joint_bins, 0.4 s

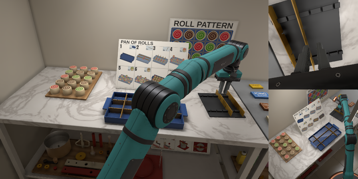R joints 44 32 58 0 90 -46, 713 -627 89, 1 0 -100, -4 100 0, 16. Base. Camera -149 -205 599, 85 4 -52, 6 -100 2

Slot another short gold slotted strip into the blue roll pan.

129 131 131 128 122 127 37 128 128 128
